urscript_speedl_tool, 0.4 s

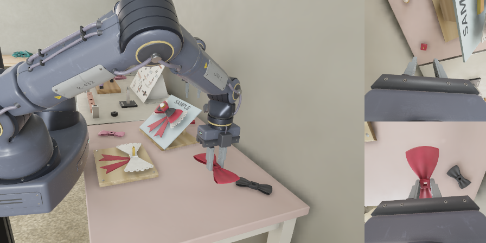R 113 382 656, 0 100 0, 92 0 38, 25. L 64 320 1178, 0 99 12, -100 0 0, 42. Base. Camera 467, 2 36 93, 100 -5 0

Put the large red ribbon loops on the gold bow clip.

speedl(in_tool([0.000, 0.000, 0.000, 0.00, 0.00, 0.00]), a=5) # right
rq_move(255) # right
speedl(in_tool([-0.009, -0.018, 0.184, 0.02, -0.03, 0.13]), a=5) # left
rq_move(157) # left
set_base([0.000, 0.000, 0.000])
